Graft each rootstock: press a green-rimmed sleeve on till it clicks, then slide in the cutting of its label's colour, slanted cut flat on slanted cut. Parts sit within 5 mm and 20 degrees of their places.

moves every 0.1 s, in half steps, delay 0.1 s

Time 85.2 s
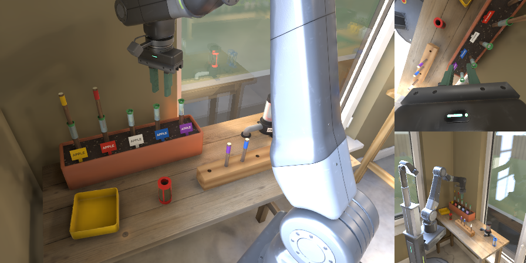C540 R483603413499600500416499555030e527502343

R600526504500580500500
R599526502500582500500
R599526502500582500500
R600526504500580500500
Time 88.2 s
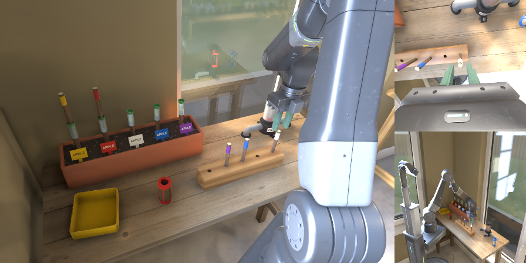C540 R572634417499600502592500539030e557504359

R500540498
R500530498
R499516496
hold
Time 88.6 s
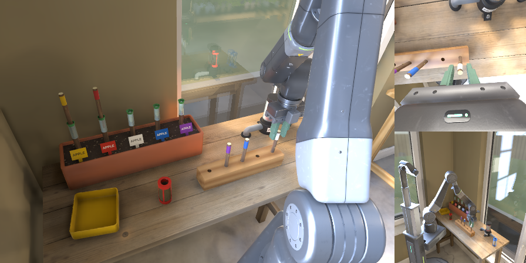C540 R572643417499600501592500539030e557508366

hold
R500498498500500500486
hold
hold
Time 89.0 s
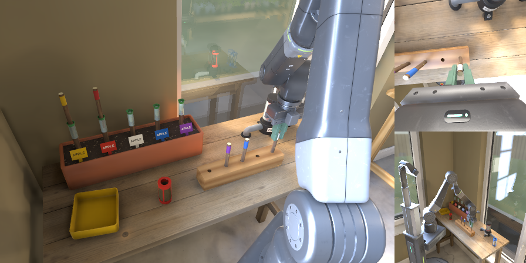C540 R572644417499600502592500539012e557508367

hold
R500482498
R500460498
R500432498
R493412498500496500500
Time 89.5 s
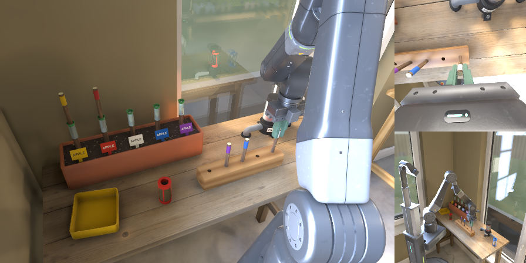C540 R572640417499600501592500539012e557506364

R459412500500478500500
R420426501500456500500
R395444501500438500500
R387458501500426500500
